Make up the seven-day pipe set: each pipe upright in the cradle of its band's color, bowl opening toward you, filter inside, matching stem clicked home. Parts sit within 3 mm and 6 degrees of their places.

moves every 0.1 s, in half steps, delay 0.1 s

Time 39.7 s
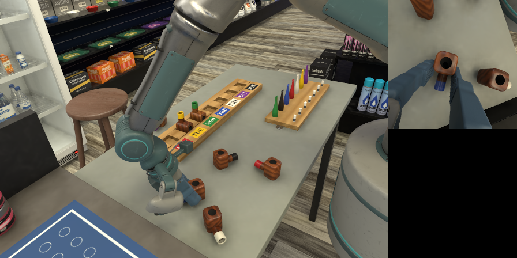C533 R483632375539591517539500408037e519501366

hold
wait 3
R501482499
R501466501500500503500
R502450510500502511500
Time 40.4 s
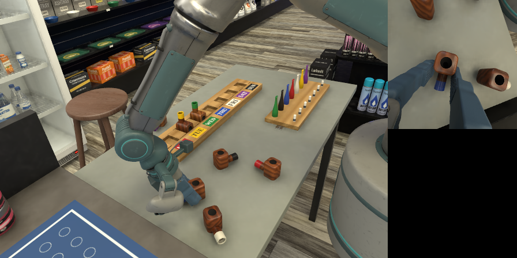C533 R483631375539590517539500408037e520500365

R504442523499506521500
R508452544498512528500
R512472563498516531500
R511486573498518531500
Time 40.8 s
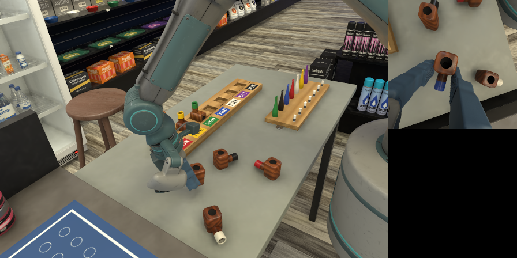C533 R484621380527595515535504406037e529488369

R509488575500520533500
R511488573501520534500
R511486573501520534500
R511486573501520534500
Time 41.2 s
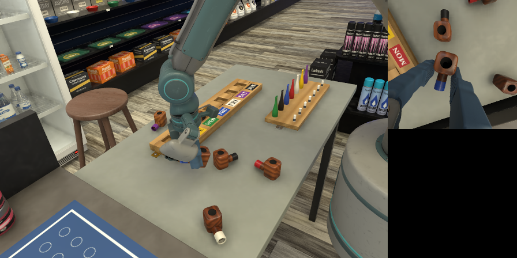C533 R486619395505599511519510402037e539479379

R511488573502520532500
R511488573504520531500
R511486576504520531500
R511486576502520532500
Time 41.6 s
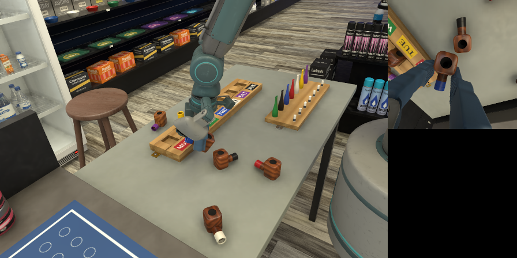C533 R487617411483598512502513401037e547474387

R511486576502522532500
R512486577504522531500
R512484580505520532500
R514482582505520532500
